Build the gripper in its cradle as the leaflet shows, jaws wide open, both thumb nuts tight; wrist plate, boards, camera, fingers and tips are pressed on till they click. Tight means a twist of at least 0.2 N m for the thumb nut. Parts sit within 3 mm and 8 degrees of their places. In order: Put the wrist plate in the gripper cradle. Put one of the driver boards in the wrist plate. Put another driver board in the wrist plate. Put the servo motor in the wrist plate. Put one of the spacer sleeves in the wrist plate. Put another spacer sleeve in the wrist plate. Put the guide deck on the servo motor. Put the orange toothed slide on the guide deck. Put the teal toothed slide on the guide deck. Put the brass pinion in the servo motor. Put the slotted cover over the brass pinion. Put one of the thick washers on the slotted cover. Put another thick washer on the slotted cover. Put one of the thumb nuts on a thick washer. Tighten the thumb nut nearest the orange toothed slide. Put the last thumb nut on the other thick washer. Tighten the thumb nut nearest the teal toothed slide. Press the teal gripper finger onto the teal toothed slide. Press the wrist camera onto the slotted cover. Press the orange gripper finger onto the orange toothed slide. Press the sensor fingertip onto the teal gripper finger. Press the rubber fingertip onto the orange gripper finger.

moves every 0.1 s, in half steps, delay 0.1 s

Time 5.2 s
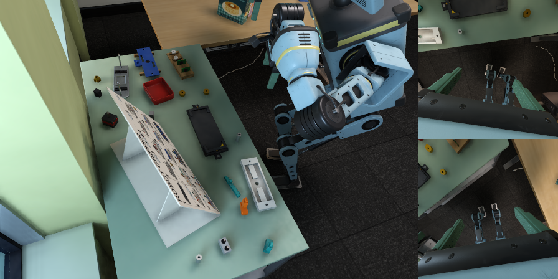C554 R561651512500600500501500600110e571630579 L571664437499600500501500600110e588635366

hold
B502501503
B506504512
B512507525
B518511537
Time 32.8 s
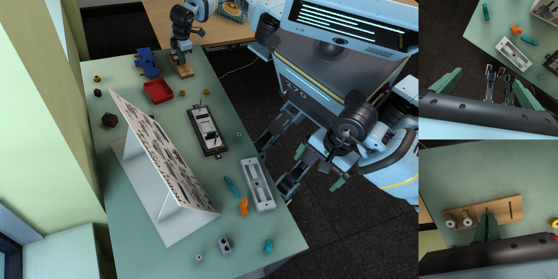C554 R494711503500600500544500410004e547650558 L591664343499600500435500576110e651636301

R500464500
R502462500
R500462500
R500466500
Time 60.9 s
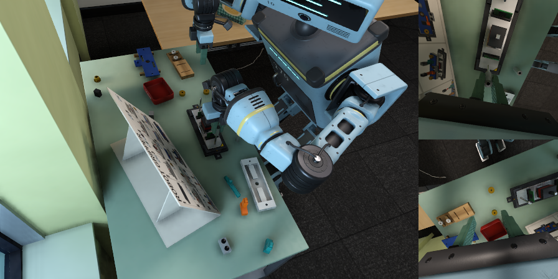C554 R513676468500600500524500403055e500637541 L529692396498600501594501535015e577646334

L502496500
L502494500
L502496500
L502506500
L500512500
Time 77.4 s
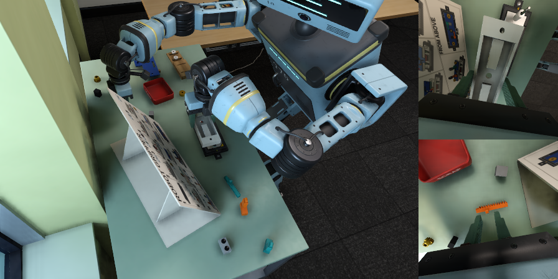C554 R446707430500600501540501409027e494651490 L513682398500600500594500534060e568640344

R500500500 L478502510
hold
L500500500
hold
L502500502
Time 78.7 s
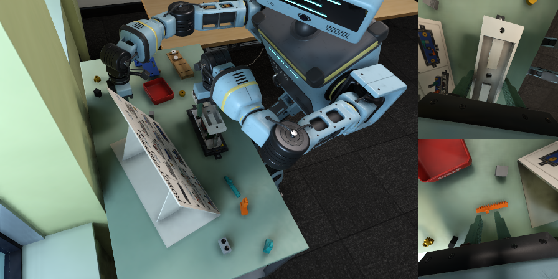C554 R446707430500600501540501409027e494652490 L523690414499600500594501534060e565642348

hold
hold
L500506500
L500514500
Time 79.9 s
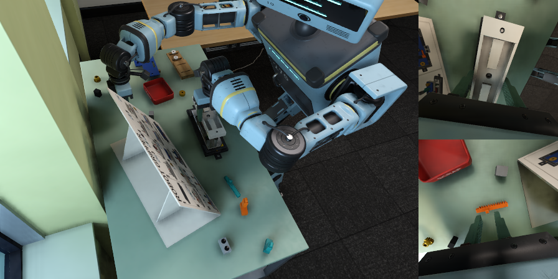C554 R446707430500600501540501409027e494652490 L523697414500600500594500534060e564646348

L500500500
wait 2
L500510500
L500520500
L500522500
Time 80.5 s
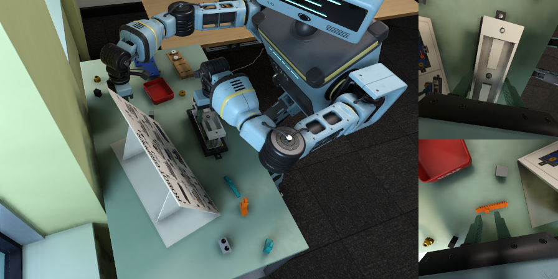C554 R447707430500600501540501409027e494652490 L523698414500600500594500534060e564647348

L500518500
L500510500
hold
hold
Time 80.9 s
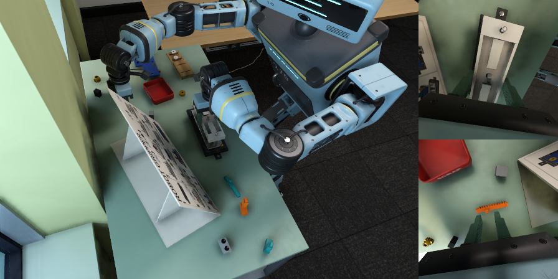C554 R446707430500600501540501409027e494652490 L523701414500600500594500534060e564649348

hold
L502498502
hold
hold
L500500500
hold
hold
L500500500
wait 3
L498498500
hold
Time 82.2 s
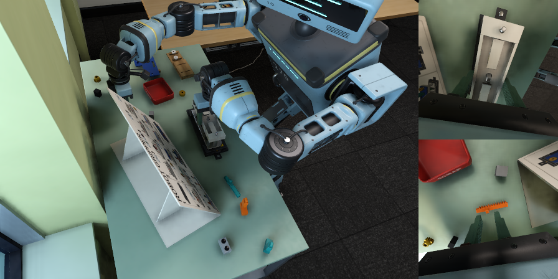C554 R446707430500600501540501409027e494652490 L523701414500600500594500534060e564649348

hold
L500500500
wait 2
L500502500500500500514
L500502500500500500512
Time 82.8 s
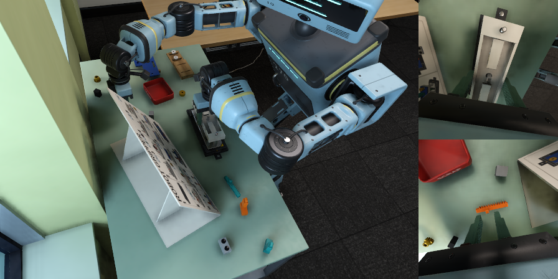C554 R446707430500600501540501409027e494652490 L523701414500600500594500534060e564649348

hold
hold
R500506500 L500488500
R502520502 L500466500
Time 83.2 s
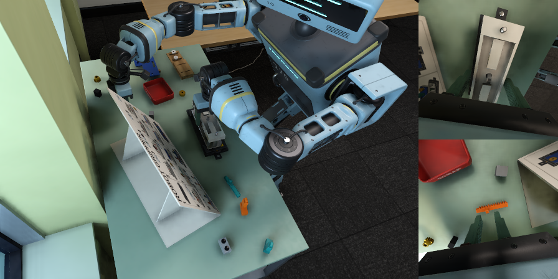C554 R446707430500600501540501409027e494652490 L523701414500600500594500534072e564649348

R502530504 L504458486500498500500
R500534504 L512466462500496500500
R500532502 L520480434500494500500e542486448
R500524500 L530490410500492500500e558490436
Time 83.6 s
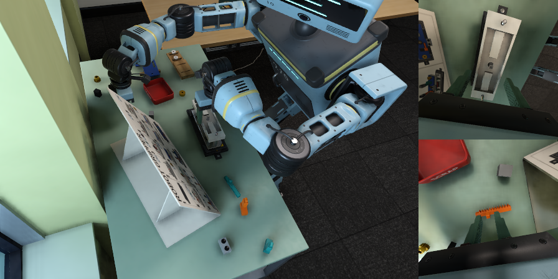C554 R447713431500600501540501409027e494654491 L524694408500600500593500536072e566646346

R500512500 L538498398500492500500e572502428
R500504500 L542504396500490500500e582506428
R502504502500500498473 L542514396500488498460e586510434
L542520398500488500460e586512444
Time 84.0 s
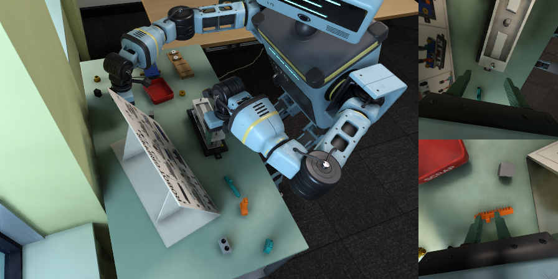C554 R447716431500600500541500409027e494656491 L533694383499600500590501543066e586646327

L542532402500488500460e588520450
L538538406500488500500e584520460
L530540418500490500500e570516472
R500500500 L520538440500494500500
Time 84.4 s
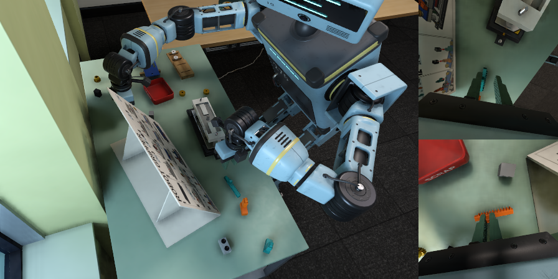C554 R447716431501600500541500409007e494656491 L541702363499600500586501551026e604650318

R500494500 L510526464
R500480500 L504512486
R500460500
R500444500
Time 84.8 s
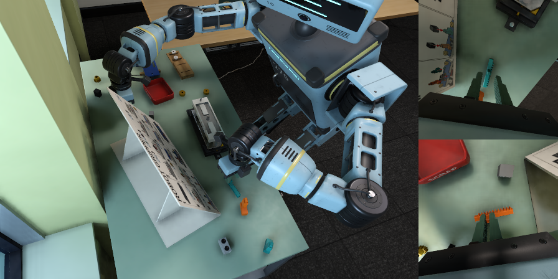C554 R447713431501600501541500409007e494655491 L542706358499600500586501552026e608651316

R500442500 L500500500
R500452500
R500468500
R500486500
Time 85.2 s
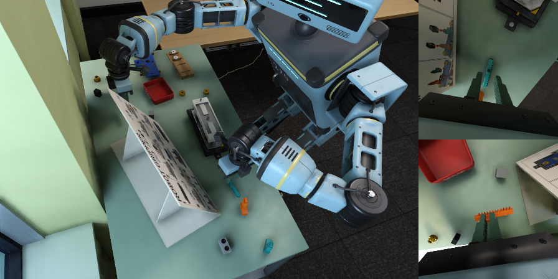C554 R447701431501600500540500409007e494649491 L542706358499600500586501552026e608651316

hold
hold
R520488502500490500500
R542476504500476500500
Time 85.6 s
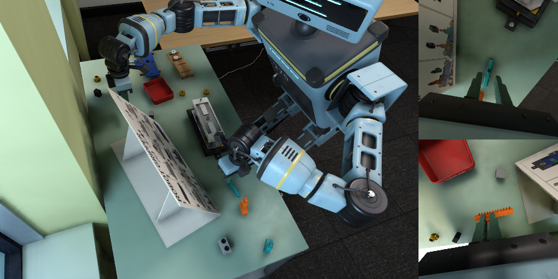C554 R448700431501600501543500410007e494648493 L542706358499600500586501552026e608651316

R568470504500456500500
R588474502500438498500
R594476500500428498500
R590478496500424498500
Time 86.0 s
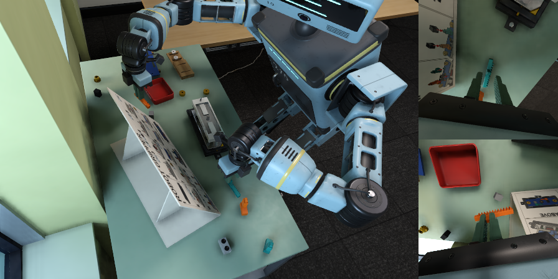C554 R463695432500600500571500430007e492647500 L542706358499600500586501552026e608651316

R582480492500422498500e500486514
R578482488502422498500
R570484486500424498500
R566488482500422498500
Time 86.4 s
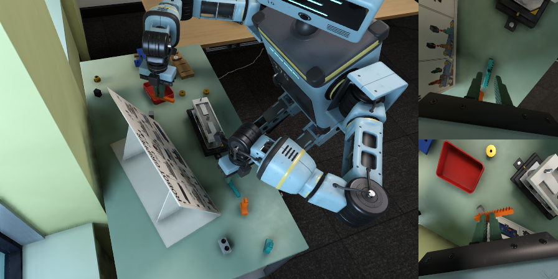C554 R482690429501600501599500487007e492645504 L542706358499600500586501552026e608651316

R562488480500422498500
R560488478500424498500
R558490478500424498500
R556492476500424498500
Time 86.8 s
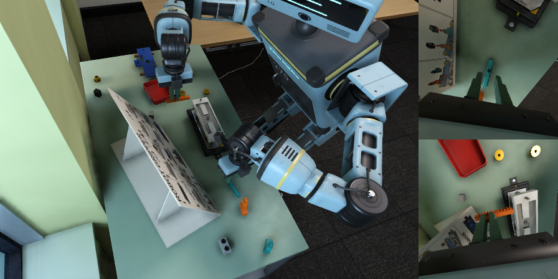C554 R495687424501600501590498544007e493644499 L542706358499600500586501552026e608651316

R554496474500424498500
R556496474498424498500
R556498472498424500500
R558500472498424500500e508496462
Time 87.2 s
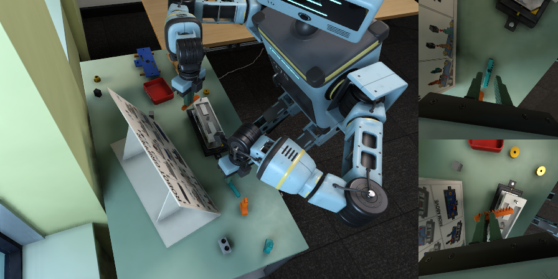C554 R506686419502600501557498582007e493644494 L542706358499600500586501552026e608651316

R560506470500422498500e510496458
R564508470500424498500
R568514470498426498500
R570520470498428498500
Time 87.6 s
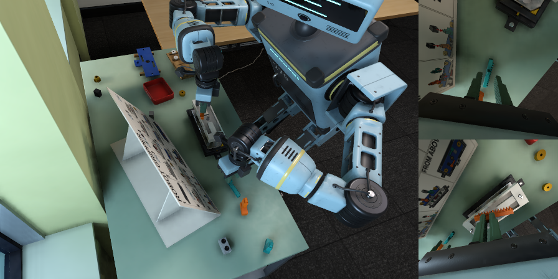C554 R519688412502600501503499600007e495644485 L542706358499600500586501552026e608652316

R560526476500444500500
R542526486500464500500
R522516494500482498500
hold
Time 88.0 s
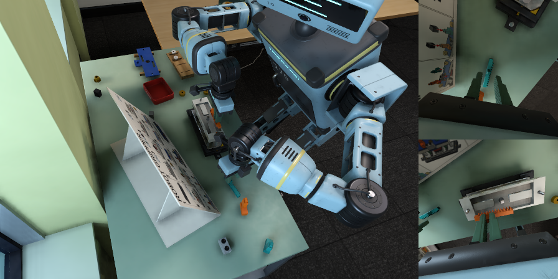C554 R530693408502600502467499594007e498647477 L542706358499600500586501552026e608651316

R500500500498500500500
hold
hold
R496508500
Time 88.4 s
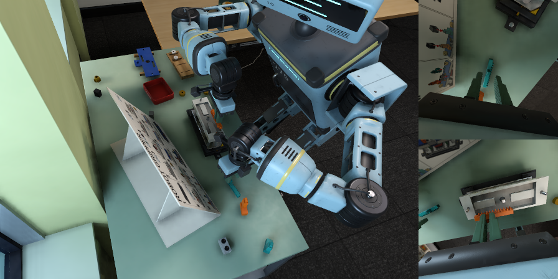C554 R530693408502600501466500594007e498648476 L542706358499600500586501552026e608651316

R494516502
R496516502
R498512500
R502508498
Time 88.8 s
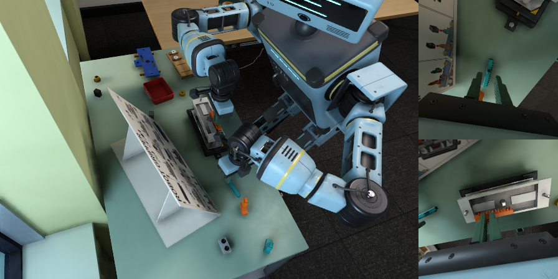C554 R530696408502600501466500594007e498650477 L542706358499600500586501552026e608651316

R504506498
R504510500
R502514500
R500510500
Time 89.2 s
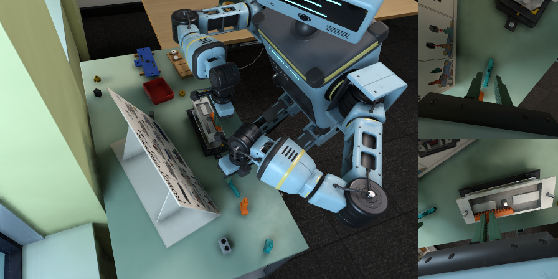C554 R530698408502600501466500594007e498651477 L542706358499600500586501552026e608651316

hold
hold
R500502500500500500515
R500502500500500500512
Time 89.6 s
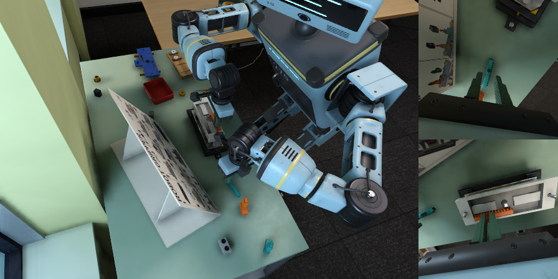C554 R530698408502600501466500594007e498651477 L542706358499600500586501552026e608651316

hold
hold
R500488500 L500510500
R500470500 L500530502
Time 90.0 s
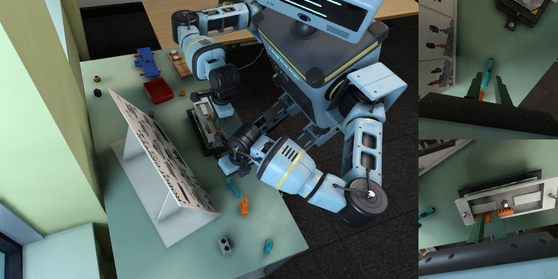C554 R530698408502600501466500594019e498651477 L542706358499600500586501552026e608652316

R494458508500502500500 L500542502
R486460522500504500500 L500538500
R472466542500510500500 L498522500
R458474562500516500500 L500508502
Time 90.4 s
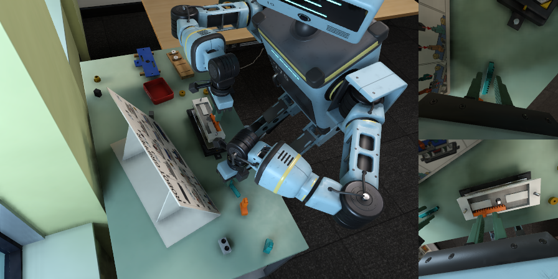C554 R527690413502600501470500595019e496647482 L542714359499600500586501552026e608655317

R448480576500518500500 L500502502500498500474
R446486582500520502500
R446490582502520502500
R444494582502520500500e492492596
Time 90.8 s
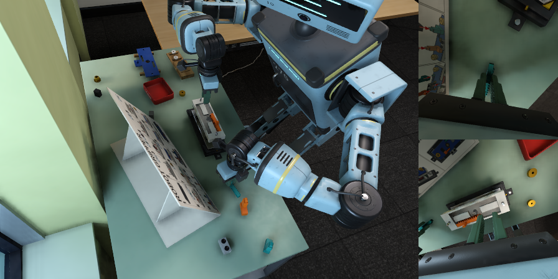C554 R517686428501600500482500598019e493646496 L542714359499600500585501552007e608656317

R444496582500520500500e498494598
R444498584500520502500
R446502582500520502500 L500492500
R448506578500520500500 L500478498
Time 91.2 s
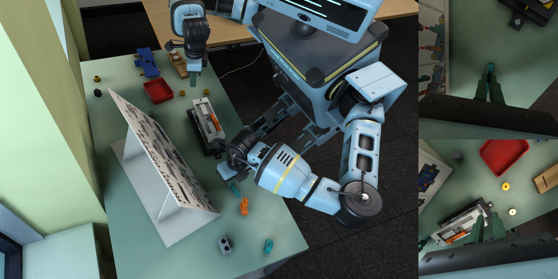C554 R504686448500600500499500600019e493646522 L542713359499600500585501552007e608655317

R456508566500516500500 L500462500
R466514548500512502500 L500446500
R480512528 L500444500e496470500
R492506512502502500500 L498450500
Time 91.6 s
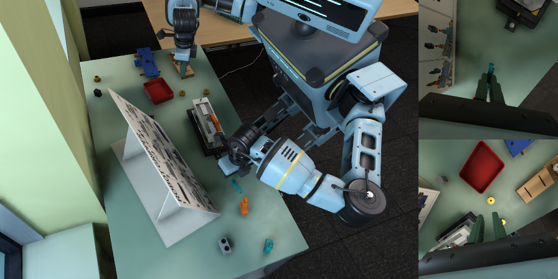C554 R497688459500600500508500600019e496648533 L542705359499600500585501553007e608653316

L500468500
L500486498
hold
L500500500
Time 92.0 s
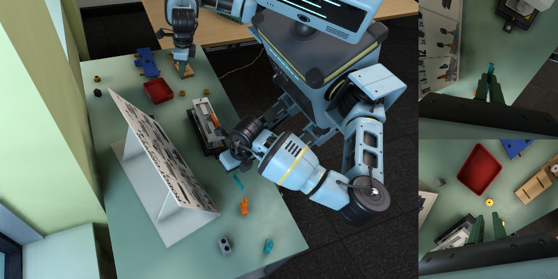C554 R497688460500600500508500600019e496649534 L542699359499600500585501552007e607649316

hold
Re502494500 L496492508500502500500e492488504
L490478520
L480466540498504500500
L470462562498506500500
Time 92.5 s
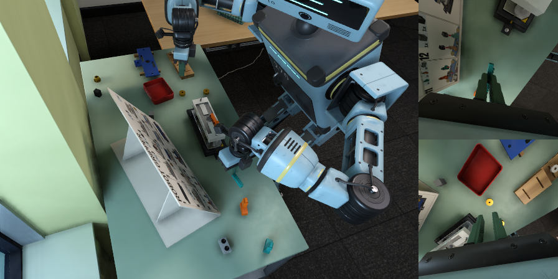C554 R497688459500600500508500600019e497648534 L541696362499600500586501552007e603646318

L460458576500508500500
L456462582500508500500e424474540
L454470586500508500500e422472548
L454474588500508500500
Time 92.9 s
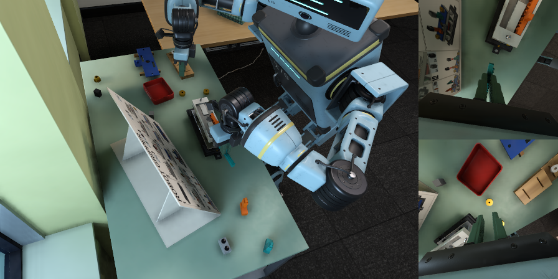C554 R497688460500600500508500600019e497648534 L533688376499600500588501547007e591642324

L456482590500510500500
L456488590500510500500
L456496592500508500500
L458502592502508502500e438492572
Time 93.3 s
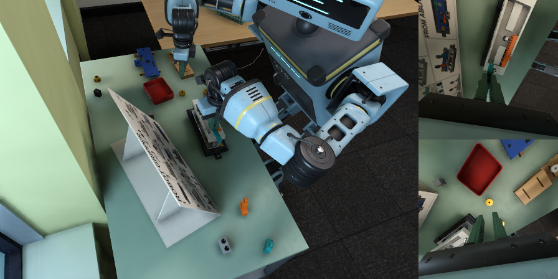C554 R497688459500600501508499600019e497648534 L524684396500600499591500541007e574639338

L462512592502508502500
L466522588500508502500
L474530576500506500500
L484530552
